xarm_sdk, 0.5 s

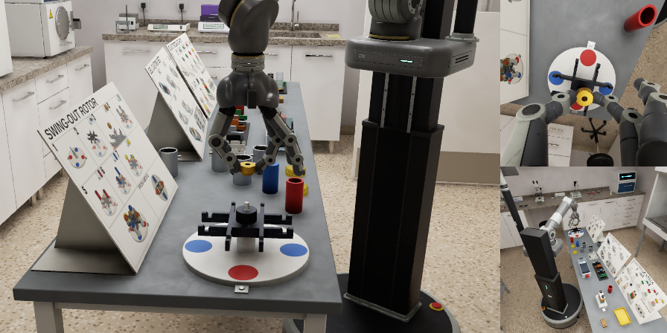R 761 34 175, -1 0 -100, -71 71 1, 24, tips 0 -23 175, 30 94 176, 0 24 178, -30 94 176. Base. Camera 1546 628 519, -75 -56 -34, -60 80 2
arm.set_servo_cartesian([761.2, 34.3, 175.0, 179.5, -0.5, -135.1])
arm.set_gripper_position(132)
arm.move_thumb(0.0, -23.0, 175.1)
arm.move_index(30.3, 93.9, 176.1)
arm.move_middle(0.0, 23.9, 177.9)
arm.move_ring(-30.3, 94.0, 175.9)
base.move(0.0, 0.0, 0.0)

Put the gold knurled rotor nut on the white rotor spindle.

arm.set_servo_cartesian([788.9, 57.0, 157.2, 180.1, 0.3, -131.3])
arm.set_gripper_position(48)
arm.move_thumb(0.0, 6.4, 161.1)
arm.move_index(30.3, 94.0, 176.0)
arm.move_middle(0.0, -24.1, 150.9)
arm.move_ring(-30.3, 94.1, 175.8)
